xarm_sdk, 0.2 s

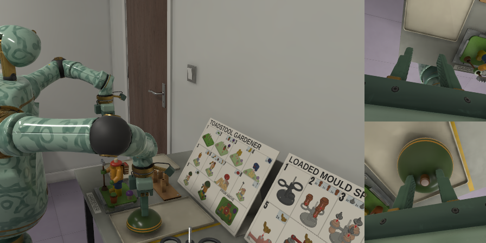R 441 -223 75, 1 0 -100, -17 -98 -1, 37. L 410 254 196, 1 -1 -100, 9 -100 1, 43. Base. Camera 194 -1164 654, 35 89 -29, 93 -37 1
right.set_servo_cartesian([441.4, -223.4, 75.2, -179.7, -0.4, -10.0])
right.set_gripper_position(286)
left.set_servo_cartesian([409.7, 253.6, 195.9, 179.5, -0.5, 5.1])
left.set_gripper_position(331)
base.move(0.0, 0.0, 0.0)

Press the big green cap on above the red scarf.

right.set_servo_cartesian([441.3, -223.6, 74.9, -179.6, -0.3, -10.1])
right.set_gripper_position(0)
left.set_servo_cartesian([409.9, 253.5, 196.1, 179.6, -0.6, 5.1])
base.move(0.0, 0.2, 0.0)
